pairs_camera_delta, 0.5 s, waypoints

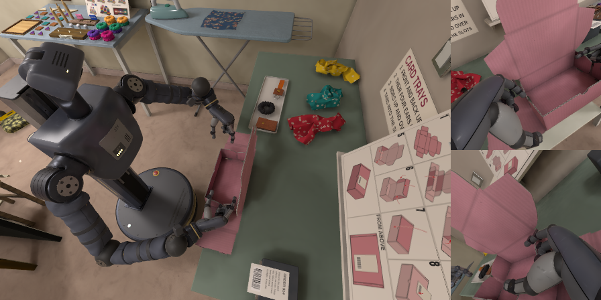R -9 176 771, 28 -78 55, 96 20 -20, 47, tips 25 4 125, 18 90 126, 6 44 69, -10 40 61, -21 40 55. L -10 -49 868, -1 84 55, -90 -25 36, 46, tips 15 -5 124, 15 -89 125, 6 -44 75, -10 -40 66, -21 -39 60. Base. Camera 1605, -6 -56 -83

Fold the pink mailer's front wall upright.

R: position x=+2 y=+6 z=+9 rotation rx=+0.3 ry=-0.6 rz=+0.4 grip=-2 thumb thumb_x=-9 thumb_y=+3 thumb_z=+0 index index_x=-3 index_y=-3 index_z=+0 middle middle_x=+0 middle_y=+0 middle_z=+1 ring ring_x=+0 ring_y=+0 ring_z=+1 little little_x=+0 little_y=+1 little_z=+0 | L: position x=+0 y=-59 z=+68 rotation rx=-7.6 ry=-4.4 rz=+0.9 grip=+15 thumb thumb_x=+0 thumb_y=+9 thumb_z=+0 index index_x=+0 index_y=-10 index_z=+0 middle middle_x=+0 middle_y=+0 middle_z=+0 ring ring_x=+0 ring_y=+0 ring_z=-1 little little_x=+0 little_y=+0 little_z=+0
